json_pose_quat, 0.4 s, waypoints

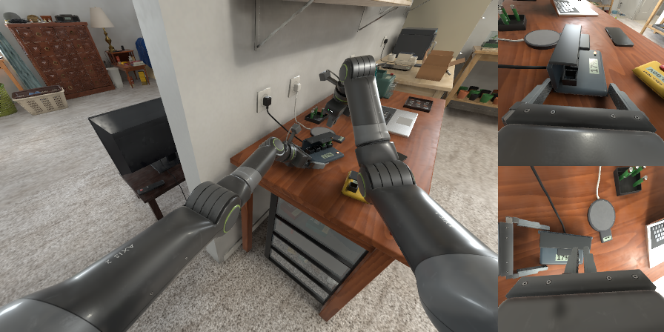R 740 -344 143, 42 -12 -90, 53 -78 35, 9. L 702 -280 18, 36 -82 -44, -92 -40 0, 110. Camera 142 -8 447, 77 -5 -63, -6 -100 0
{"right": {"position": [0.740, -0.344, 0.143], "rotation": [0.125, 0.924, 0.310, 0.187], "gripper": 0.009}, "left": {"position": [0.702, -0.280, 0.018], "rotation": [0.290, 0.710, -0.465, 0.441], "gripper": 0.110}}

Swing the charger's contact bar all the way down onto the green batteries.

{"right": {"position": [0.728, -0.350, 0.191], "rotation": [0.125, 0.924, 0.310, 0.188], "gripper": 0.071}, "left": {"position": [0.690, -0.257, 0.032], "rotation": [0.290, 0.711, -0.465, 0.441]}}
